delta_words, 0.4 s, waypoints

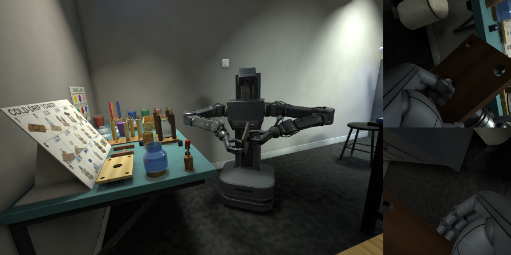R 235 330 837, 86 14 -49, -46 63 -62, 23, tips 12 14 105, 20 50 105, 5 50 106, -9 36 47, -18 35 43. L 284 278 886, -87 -12 47, 44 -63 64, 24, tips 13 -22 104, 20 -58 105, 5 -58 105, -8 -34 52, -17 -33 47. Base. Camera 1032, -2 24 97, 100 7 0

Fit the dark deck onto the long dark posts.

R up 2 tipaway 0 close 15t503525494i498488496m500488495r500500500l500500500 L left 1 up 2 close 15t502479493i499512497m499511496r500500497l500500497 B500500500
